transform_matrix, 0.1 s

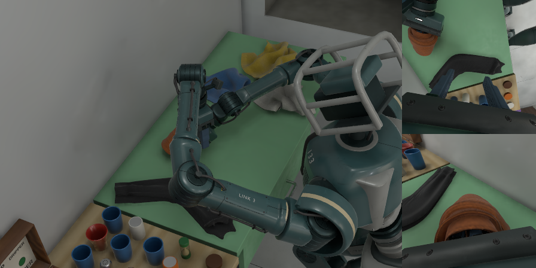R 584 -35 825, 61 61 -51, 77 -60 21, 4. L 438 68 1005, 1 -1 -100, -85 53 -1, 60. Base. Camera -221 1115 2174, 38 -62 -68, -89 -46 -8
right matrix: 0.178 0.768 0.615 0.584 0.518 -0.605 0.605 -0.035 0.837 0.211 -0.505 0.825; gripper: 0.004
left matrix: -0.534 -0.845 0.006 0.438 -0.845 0.534 -0.005 0.068 0.001 -0.007 -1.000 1.005; gripper: 0.060
base: 0.000 0.000 0.000

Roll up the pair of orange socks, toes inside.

right matrix: 0.177 0.768 0.615 0.584 0.519 -0.604 0.605 -0.035 0.836 0.212 -0.505 0.825; gripper: 0.000
left matrix: -0.571 -0.820 0.033 0.461 -0.821 0.569 -0.054 0.064 0.026 -0.058 -0.998 0.994; gripper: 0.076
